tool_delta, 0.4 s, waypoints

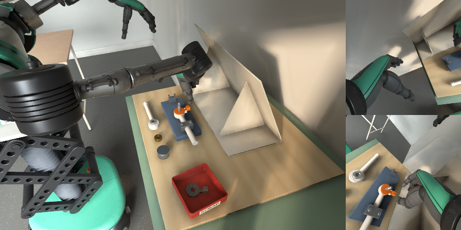R 31 422 559, 14 99 5, -27 -1 96, 20, tips 15 22 124, 15 72 126, 6 43 72, -10 40 65, -22 39 58. L -139 272 766, 0 100 0, -89 0 -46, 96, tips 15 12 123, 21 -106 124, 4 -106 125, -13 -107 122, -28 -104 102. Camera 533, -3 67 74, 100 5 0

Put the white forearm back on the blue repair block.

R498500490503517503500t500500500i500500500m500500502r500500501l500500502 L500500500
